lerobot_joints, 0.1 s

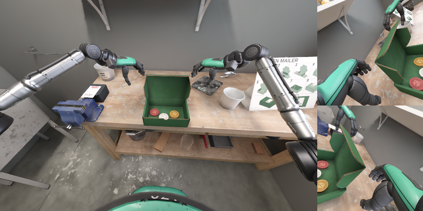R joints 49 37 -25 93 70 -72 -19, 583 -170 205, 17 18 -97, 68 69 25, 65, tips 15 7 124, 21 87 125, 4 86 125, -12 87 122, -27 86 110. L joints 69 54 -59 96 85 -51 -9, 579 157 204, 17 -18 -97, -70 67 -25, 74, tips 15 -1 125, 21 -91 126, 4 -90 125, -13 -92 122, -28 -92 108. Torso joints 324. Base. Head 4 43. Camera 104 6 501, 69 5 -72, 7 -100 0
{"right_j1.pos": 48.9, "right_j2.pos": 37.4, "right_j3.pos": -24.7, "right_j4.pos": 92.9, "right_j5.pos": 69.6, "right_j6.pos": -71.7, "right_j7.pos": -18.7, "right_grip.pos": 67, "right_thumb_x.pos": 14.9, "right_thumb_y.pos": 6.8, "right_thumb_z.pos": 124.3, "right_index_x.pos": 20.7, "right_index_y.pos": 86.7, "right_index_z.pos": 125.2, "right_middle_x.pos": 3.8, "right_middle_y.pos": 86.4, "right_middle_z.pos": 125.4, "right_ring_x.pos": -12.0, "right_ring_y.pos": 87.2, "right_ring_z.pos": 121.8, "right_little_x.pos": -26.8, "right_little_y.pos": 85.6, "right_little_z.pos": 110.2, "left_j1.pos": 69.2, "left_j2.pos": 53.8, "left_j3.pos": -59.0, "left_j4.pos": 95.6, "left_j5.pos": 84.9, "left_j6.pos": -51.4, "left_j7.pos": -8.9, "left_grip.pos": 77, "left_thumb_x.pos": 15.1, "left_thumb_y.pos": -1.4, "left_thumb_z.pos": 124.7, "left_index_x.pos": 21.1, "left_index_y.pos": -90.9, "left_index_z.pos": 125.6, "left_middle_x.pos": 4.0, "left_middle_y.pos": -90.4, "left_middle_z.pos": 125.2, "left_ring_x.pos": -12.7, "left_ring_y.pos": -91.6, "left_ring_z.pos": 121.9, "left_little_x.pos": -27.5, "left_little_y.pos": -92.3, "left_little_z.pos": 108.1, "t1.pos": 323.9, "forward.pos": 0.0, "left.pos": 0.0, "turn_left.pos": 0.0, "pan.pos": 3.9, "tilt.pos": 43.3}

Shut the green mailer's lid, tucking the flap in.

{"right_j1.pos": 48.6, "right_j2.pos": 34.8, "right_j3.pos": -27.9, "right_j4.pos": 97.0, "right_j5.pos": 62.6, "right_j6.pos": -70.3, "right_j7.pos": -10.0, "right_grip.pos": 60, "right_thumb_x.pos": 14.9, "right_thumb_y.pos": 10.7, "right_thumb_z.pos": 124.3, "right_index_x.pos": 20.7, "right_index_y.pos": 82.6, "right_index_z.pos": 125.2, "right_middle_x.pos": 3.8, "right_middle_y.pos": 82.6, "right_middle_z.pos": 125.4, "right_ring_x.pos": -12.1, "right_ring_y.pos": 83.3, "right_ring_z.pos": 121.8, "right_little_x.pos": -27.8, "right_little_y.pos": 85.7, "right_little_z.pos": 108.9, "left_j1.pos": 70.3, "left_j2.pos": 50.1, "left_j3.pos": -61.3, "left_j4.pos": 98.5, "left_j5.pos": 75.4, "left_j6.pos": -51.6, "left_j7.pos": 2.7, "left_grip.pos": 59, "left_thumb_x.pos": 15.1, "left_thumb_y.pos": -11.9, "left_thumb_z.pos": 124.7, "left_index_x.pos": 21.1, "left_index_y.pos": -83.4, "left_index_z.pos": 125.6, "left_middle_x.pos": 4.0, "left_middle_y.pos": -82.8, "left_middle_z.pos": 125.2, "left_ring_x.pos": -12.7, "left_ring_y.pos": -83.6, "left_ring_z.pos": 122.0, "left_little_x.pos": -27.6, "left_little_y.pos": -85.6, "left_little_z.pos": 109.6, "t1.pos": 323.8, "forward.pos": 0.1, "left.pos": 0.1, "turn_left.pos": 0.0, "pan.pos": 3.9, "tilt.pos": 43.3}
